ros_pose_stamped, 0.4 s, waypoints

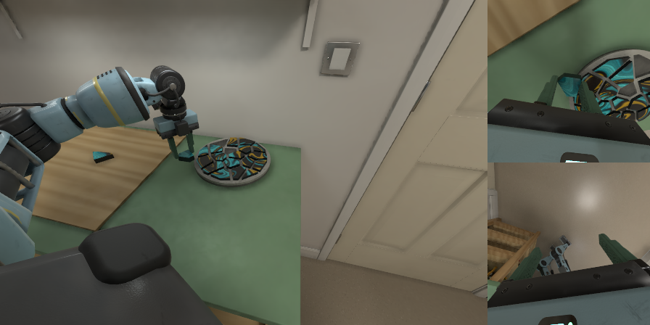R 307 -459 142, 0 0 -100, -50 -87 0, 110. L 458 519 84, -1 0 -100, 98 -20 -1, 42. Base. Head 40 38. Camera 205 56 422, 60 51 -61, 64 -77 0
right_pose: {position: {x: 0.3066, y: -0.4588, z: 0.1421}, orientation: {x: -0.967, y: 0.257, z: 0.002, w: 0.001}}
right_gripper: {position: 0.1100}
left_pose: {position: {x: 0.4578, y: 0.5189, z: 0.0835}, orientation: {x: -0.775, y: -0.632, z: 0.005, w: 0.002}}
left_gripper: {position: 0.0418}
base: {forward: 0.0000, left: 0.0000, turn_left: 0.000}
head: {pan: 0.700, tilt: 0.662}

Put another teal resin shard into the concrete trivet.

right_pose: {position: {x: 0.3065, y: -0.4588, z: 0.1422}, orientation: {x: -0.968, y: 0.252, z: 0.002, w: 0.001}}
left_pose: {position: {x: 0.5681, y: 0.4810, z: 0.0835}, orientation: {x: -0.558, y: -0.830, z: -0.003, w: 0.001}}
left_gripper: {position: 0.0319}
base: {forward: -0.0002, left: -0.0004, turn_left: 0.000}
